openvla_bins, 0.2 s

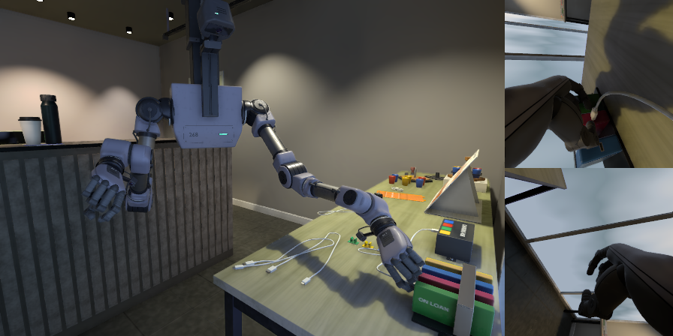R -356 117 569, -31 82 -48, 77 -8 -64, 16, tips 16 25 108, 23 68 109, 5 44 74, -11 40 66, -27 38 59. L 393 278 606, 60 73 -33, 58 -11 81, 12, tips 16 -26 108, 22 -62 109, 5 -43 73, -11 -41 63, -27 -39 57. Base. Camera 1239, 0 -99 -16

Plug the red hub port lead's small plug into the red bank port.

128 128 128 128 128 128 41 128 128 128 128 128 128 128 128 128 128 128 128 128 128 128 128 128 129 128 128 128 31 129 127 128 128 128 128 128 128 129 128 129 129 128 128 129 128 128 128
